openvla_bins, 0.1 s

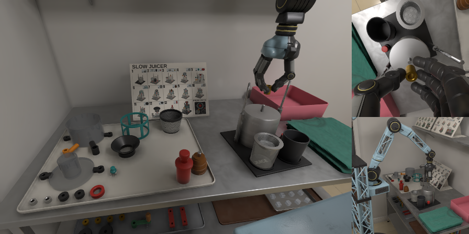R 356 -120 670, -2 86 50, -98 -13 17, 18, tips 0 -20 175, 30 13 176, 0 21 179, -30 12 176. Camera 500, 1 -86 -51

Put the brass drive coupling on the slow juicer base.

128 135 132 128 128 128 5 128 128 128 128 128 128 128 128 128 128 128 128
